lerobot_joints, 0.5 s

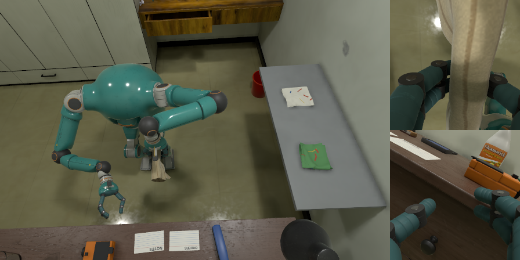R joints 69 41 -50 116 -25 -54 136, 627 -7 797, 92 38 -5, 36 -82 45, 44, tips 0 -31 146, 12 30 147, -12 30 147. L joints 152 88 -87 119 -59 98 -22, 416 222 953, 1 0 -100, 6 -100 1, 17, tips 0 34 145, 12 0 147, -12 -1 146. Torso joints 281. Base. Camera 845 416 1840, -53 -3 -85, 1 100 -5
{"right_j1.pos": 69.1, "right_j2.pos": 41.5, "right_j3.pos": -49.5, "right_j4.pos": 116.2, "right_j5.pos": -24.7, "right_j6.pos": -54.3, "right_j7.pos": 135.7, "right_grip.pos": 35, "right_thumb_x.pos": 0.0, "right_thumb_y.pos": -31.5, "right_thumb_z.pos": 145.5, "right_index_x.pos": 11.5, "right_index_y.pos": 30.1, "right_index_z.pos": 146.8, "right_middle_x.pos": -11.5, "right_middle_y.pos": 30.1, "right_middle_z.pos": 146.9, "left_j1.pos": 152.2, "left_j2.pos": 87.7, "left_j3.pos": -86.9, "left_j4.pos": 119.2, "left_j5.pos": -58.8, "left_j6.pos": 98.1, "left_j7.pos": -21.7, "left_grip.pos": 13, "left_thumb_x.pos": 0.0, "left_thumb_y.pos": 33.7, "left_thumb_z.pos": 144.7, "left_index_x.pos": 11.5, "left_index_y.pos": 0.0, "left_index_z.pos": 146.7, "left_middle_x.pos": -11.5, "left_middle_y.pos": -0.9, "left_middle_z.pos": 146.1, "t1.pos": 281.4, "forward.pos": 0.0, "left.pos": 0.0, "turn_left.pos": 0.0}

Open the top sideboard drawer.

{"right_j1.pos": 71.0, "right_j2.pos": 33.4, "right_j3.pos": -54.9, "right_j4.pos": 114.2, "right_j5.pos": -18.9, "right_j6.pos": -75.6, "right_j7.pos": 153.6, "right_grip.pos": 36, "right_thumb_x.pos": 0.0, "right_thumb_y.pos": -31.9, "right_thumb_z.pos": 145.5, "right_index_x.pos": 11.5, "right_index_y.pos": 30.2, "right_index_z.pos": 146.7, "right_middle_x.pos": -11.5, "right_middle_y.pos": 30.3, "right_middle_z.pos": 146.8, "left_j1.pos": 152.1, "left_j2.pos": 87.8, "left_j3.pos": -86.9, "left_j4.pos": 119.2, "left_j5.pos": -58.8, "left_j6.pos": 98.0, "left_j7.pos": -21.8, "left_grip.pos": 2, "left_thumb_x.pos": 0.0, "left_thumb_y.pos": 24.4, "left_thumb_z.pos": 143.5, "left_index_x.pos": 11.5, "left_index_y.pos": 7.7, "left_index_z.pos": 142.8, "left_middle_x.pos": -11.5, "left_middle_y.pos": 6.2, "left_middle_z.pos": 142.3, "t1.pos": 282.0, "forward.pos": 0.0, "left.pos": 0.1, "turn_left.pos": 0.0}
